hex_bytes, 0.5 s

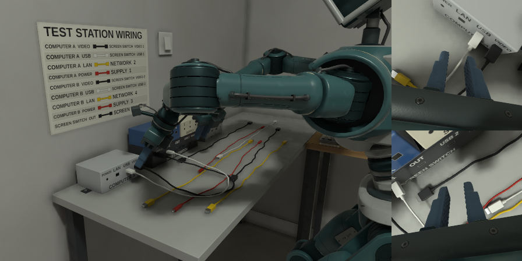R 21 327 1088, -31 86 40, 80 0 61, 22. L -156 331 832, -50 86 8, 16 0 99, 24. Base. Camera 420, 0 27 96, 100 -1 0

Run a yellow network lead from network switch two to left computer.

803BE28165DC7F6BBACDC7146F3755A127E849CC8D800800800
